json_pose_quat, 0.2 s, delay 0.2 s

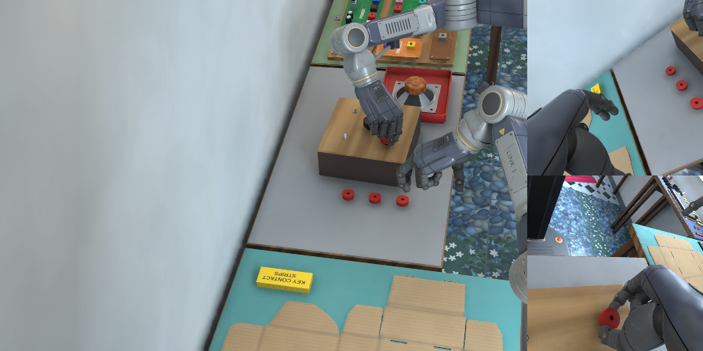R 505 -59 103, 2 0 -100, -68 73 -1, 12, tips 17 27 124, 16 64 126, 6 44 63, -10 43 56, -22 42 51. L 401 185 191, 0 0 -100, -100 0 0, 84, tips 15 3 125, 24 -96 125, 7 -96 125, -10 -40 66, -21 -39 59. Base. Camera 424 1342 1288, 19 -71 -67, -98 -17 -10
{"right": {"position": [0.505, -0.059, 0.103], "rotation": [0.009, -0.365, 0.931, -0.004], "gripper": 0.012, "thumb": [0.017, 0.027, 0.124], "index": [0.016, 0.064, 0.126], "middle": [0.006, 0.044, 0.063], "ring": [-0.010, 0.043, 0.056], "little": [-0.022, 0.042, 0.051]}, "left": {"position": [0.401, 0.185, 0.191], "rotation": [0.001, 0.706, -0.708, -0.001], "gripper": 0.084, "thumb": [0.015, 0.003, 0.125], "index": [0.024, -0.096, 0.125], "middle": [0.007, -0.096, 0.125], "ring": [-0.010, -0.040, 0.066], "little": [-0.021, -0.039, 0.059]}, "base": [0.000, 0.000, 0.000]}

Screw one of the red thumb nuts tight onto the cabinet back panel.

{"right": {"position": [0.506, -0.060, 0.100], "rotation": [0.001, -0.203, 0.979, 0.000], "gripper": 0.000, "thumb": [0.017, 0.039, 0.121], "index": [0.017, 0.053, 0.123]}, "left": {"thumb": [0.015, 0.003, 0.124], "ring": [-0.010, -0.040, 0.067], "little": [-0.021, -0.039, 0.060]}}
